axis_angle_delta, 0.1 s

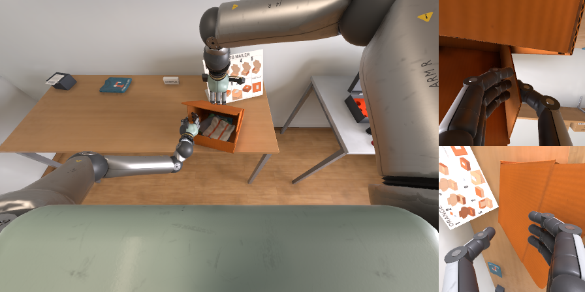R 644 3 1176, 41 -2 -91, -91 5 -41, 55, tips 0 -37 145, 23 35 147, 0 35 147, -23 34 147. L 658 156 994, 98 0 -22, 0 100 -2, 0, tips 0 9 144, 23 -7 144, 0 -7 146, -23 -8 146. Base. Head 0 60. Camera 123 2 1621, 49 0 -87, 0 -100 0

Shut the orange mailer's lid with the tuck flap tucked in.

right position: 0.7 -0.1 0.7; rotation: -0.68 -0.71 0.17 0.1; gripper: 5.3; thumb: 0.0 0.0 0.0; index: 0.0 0.0 0.0; middle: 0.0 0.0 0.0; ring: 0.0 0.1 0.0
left position: 0.0 0.0 0.0; rotation: -0.07 -0.93 0.37 0.3; thumb: 0.0 -1.4 -0.7; index: 0.0 0.2 0.1; middle: 0.0 0.6 -0.3; ring: 0.0 0.7 -0.3
base: 0.0 0.0 0.0
